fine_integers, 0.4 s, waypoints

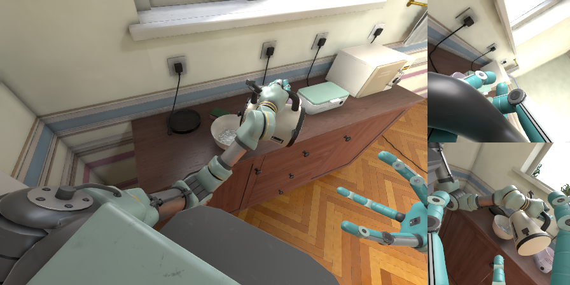R 360 -152 299, 17 98 0, 98 -17 1, 142, tips 0 -82 147, 71 41 147, -71 41 147. L 699 80 304, 100 -2 6, -6 1 100, 21, tips 0 -32 101, 11 -7 147, -11 0 146. Camera 95 34 622, 58 30 -75, 46 -89 0
35968,-15202,29867,-13327,-11339,-13469,14210,0,-8182,14668,7073,4083,14673,-7071,4080,14674,69916,7981,30434,11680,11546,12170,2095,0,-3167,10053,1142,-665,14746,-1054,-29,14563

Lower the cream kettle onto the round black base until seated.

35935,-15206,29878,-13325,-11340,-13471,14210,0,-8180,14669,7068,4079,14675,-7068,4079,14675,69925,7981,30548,11719,11659,12078,2003,0,-3158,10060,1013,-382,14628,-728,-825,14673
